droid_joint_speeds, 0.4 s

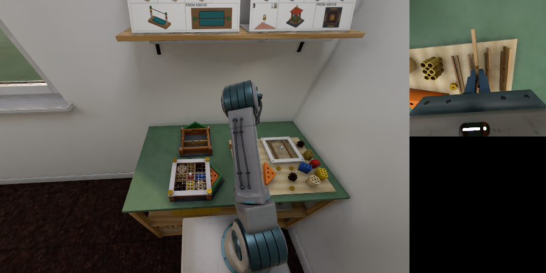R joints -6 46 -30 99 32 43 52, 577 -135 92, 1 0 -100, 100 -2 1, 5. Torso joints 559. Base. Camera 4 144 772, 69 -5 -72, -7 -100 0

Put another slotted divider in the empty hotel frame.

[-0.43, 0.01, -0.05, -0.24, -0.07, 0.22, 0.53, 1.00, 0.000, 0.000, 0.000, 0.000]
